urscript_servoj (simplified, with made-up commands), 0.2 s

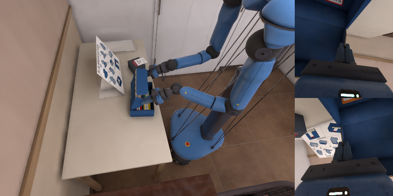R joints -26 -8 100 -33 -36 39, 548 -68 164, 88 7 -46, -7 100 2, 6. L joints -22 -15 106 -45 -43 55, 515 158 165, 87 18 -46, -21 98 -2, 6. Torso joints 776. Base. Camera 463 743 1002, 3 -59 -80, -100 -8 3
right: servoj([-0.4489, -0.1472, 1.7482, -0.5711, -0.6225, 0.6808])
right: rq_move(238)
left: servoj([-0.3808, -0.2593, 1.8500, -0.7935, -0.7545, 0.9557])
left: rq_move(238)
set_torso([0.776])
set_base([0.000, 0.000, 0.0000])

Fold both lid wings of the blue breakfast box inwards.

right: servoj([-0.4763, -0.1866, 1.6794, -0.8811, -0.4795, 0.9937])
right: rq_move(255)
left: servoj([-0.4190, -0.2916, 1.7678, -1.0783, -0.6578, 1.2608])
left: rq_move(255)
set_base([0.000, 0.000, 0.0001])
